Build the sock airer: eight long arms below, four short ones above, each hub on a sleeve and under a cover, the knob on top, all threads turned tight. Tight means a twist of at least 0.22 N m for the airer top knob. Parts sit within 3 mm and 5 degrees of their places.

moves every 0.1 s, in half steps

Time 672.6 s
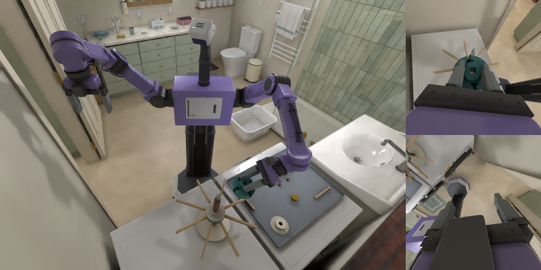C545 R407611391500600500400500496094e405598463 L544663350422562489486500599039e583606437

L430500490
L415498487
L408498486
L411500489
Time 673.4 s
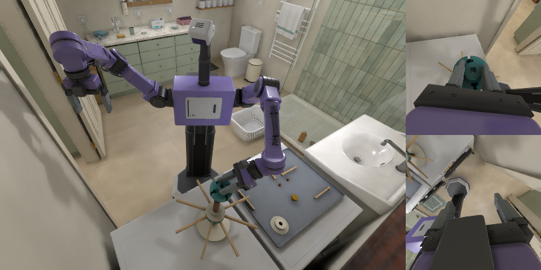C545 R407611391500600500400500496094e405598463 L522664347422562489486500599039e572607434

L494522501
L498522501
L501520502
L500520500
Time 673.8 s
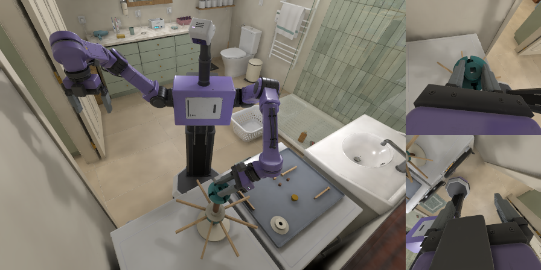C545 R407611391500600500400500496094e405598463 L521668347422562489486500599039e571608433

L500520500
L500518500
L501516502
hold
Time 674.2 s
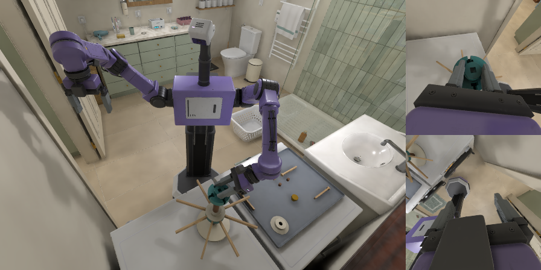C545 R407611391500600500400500496094e405598463 L521671347422562489486500599039e571609432

hold
hold
hold
L501508502
L501520502
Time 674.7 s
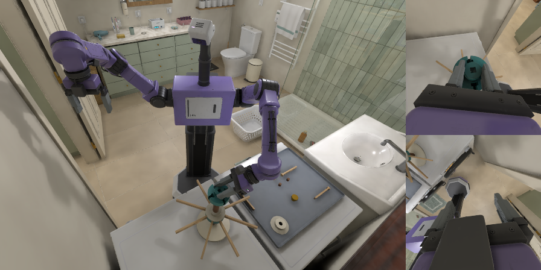C545 R407611391500600500400500496094e405598463 L521672347422562489486500599039e572609432

L500532500
L500538500
L500536500
L501530502
